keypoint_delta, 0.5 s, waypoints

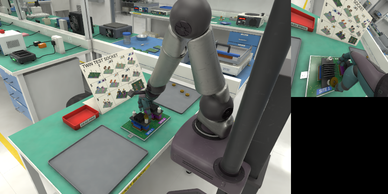R 2 579 793, 1 100 -1, -32 1 95, 63, tips 1 -2 122, 24 76 126, 6 76 125, -10 40 66, -21 39 59. Base. Camera 680, 1 53 85, 100 -1 0

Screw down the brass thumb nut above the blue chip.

R513500462487501534509499472t529534498i500500500m500500500r500500500l501499499 B501500500
